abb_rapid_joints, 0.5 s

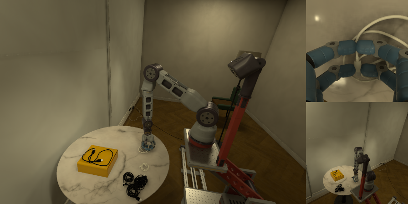R joints 16 58 126 145 -3 -159, 579 -106 16, -12 0 -99, 99 -2 -12, 0, tips 19 -7 131, 18 6 131, -18 12 130, -18 -10 130. Torso joints 505. Base. Camera 499 826 835, 8 -92 -39, -99 -13 9
MoveAbsJ [15.6,57.9,126.1,144.7,-3.3,-158.8], vmax, fine, tool0;
g_MoveTo 0.0;
Set_thumb [18.6,-6.9,131.4];
Set_index [18.4,6.0,131.4];
Set_middle [-18.4,12.2,129.7];
Set_ring [-18.4,-10.1,130.1];
Set_torso [504.7];
Set_base [0.0,0.0,0.0];

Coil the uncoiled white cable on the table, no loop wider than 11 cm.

MoveAbsJ [15.5,58.9,125.9,138.9,-3.1,-153.0], vmax, fine, tool0;
Set_thumb [18.6,-1.7,128.1];
Set_index [18.4,-1.7,127.0];
Set_middle [-18.4,7.6,128.0];
Set_ring [-18.4,-5.2,127.7];
Set_base [0.0,0.1,0.0];
